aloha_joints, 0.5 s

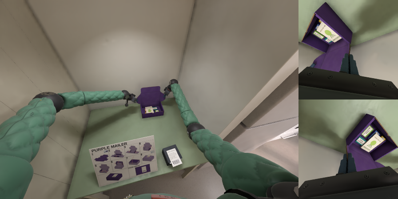R joints 42 11 -11 60 33 -87 -50, 1005 -248 183, 19 31 -93, -82 57 1, 2. L joints 76 29 -106 74 79 -24 7, 969 66 174, 44 -46 -77, 71 70 -2, 2. Torso joints 928. Base. Head -5 41. Camera 153 -6 913, 74 -6 -67, -8 -100 0
[1.318, 0.509, -1.856, 1.300, 1.379, -0.425, 0.114, 0.02, 0.739, 0.194, -0.200, 1.053, 0.577, -1.524, -0.871, 0.02, 0.928, 0.000, 0.000, 0.000, -0.079, 0.720]

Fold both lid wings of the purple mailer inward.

[1.295, 0.499, -1.823, 1.375, 0.917, -0.552, 0.734, 0.00, 0.681, 0.166, -0.172, 1.152, 0.469, -1.505, -0.610, 0.00, 0.928, 0.000, 0.000, 0.000, -0.079, 0.720]
